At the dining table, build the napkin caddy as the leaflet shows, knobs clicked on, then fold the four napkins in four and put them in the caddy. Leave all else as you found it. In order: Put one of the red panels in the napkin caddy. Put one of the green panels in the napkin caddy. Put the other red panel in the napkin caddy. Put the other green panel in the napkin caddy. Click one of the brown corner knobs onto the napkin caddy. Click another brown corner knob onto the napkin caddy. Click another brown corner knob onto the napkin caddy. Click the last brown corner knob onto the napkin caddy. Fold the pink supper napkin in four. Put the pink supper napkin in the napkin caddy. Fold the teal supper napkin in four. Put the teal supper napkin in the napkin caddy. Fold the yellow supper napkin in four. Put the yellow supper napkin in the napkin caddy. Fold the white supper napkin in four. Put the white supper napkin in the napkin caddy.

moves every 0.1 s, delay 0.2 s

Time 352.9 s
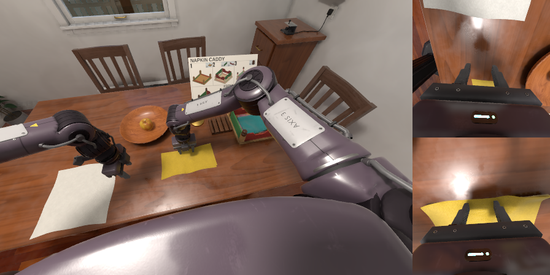C556 R476667339500600500598500520057e534554320 L419643303500600499480501598049e377540253 E488556

hold
R501502499500500500493
hold
hold
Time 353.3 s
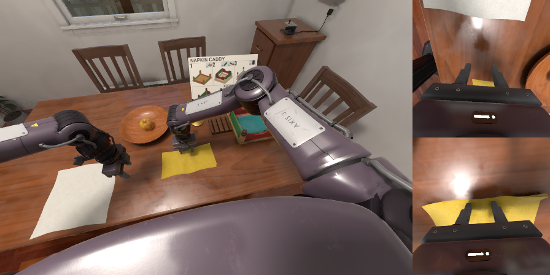C556 R476667339500600500598500520041e534554320 L419643303500600499480501598049e377540253 E488556

hold
R501501498500500501491
hold
R501502499
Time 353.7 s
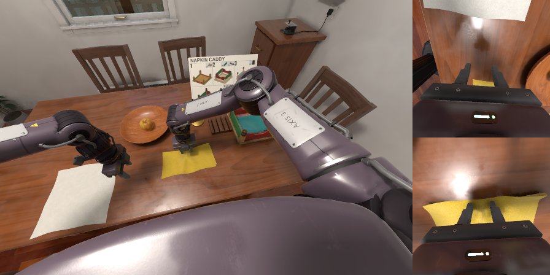C556 R476667339500600500598500520032e534554320 L419643303500600499480501598049e377540253 E488556

hold
R501501499500500500492
hold
R501502499
hold
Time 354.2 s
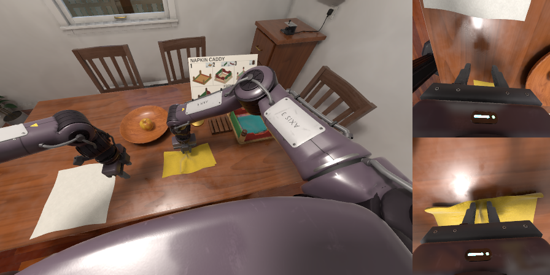C556 R476667339500600500598500520024e534554320 L419643303500600499480501598049e377540253 E488556

R501502498500500500491
hold
hold
hold
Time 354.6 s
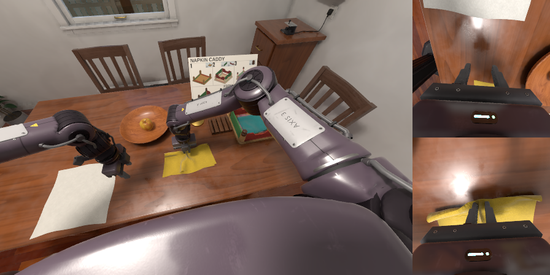C556 R476667339500600500598500520016e534554320 L419643304500600499480501598049e377540253 E488556

R502501499500499501493
hold
R501502499500500500500
hold
hold
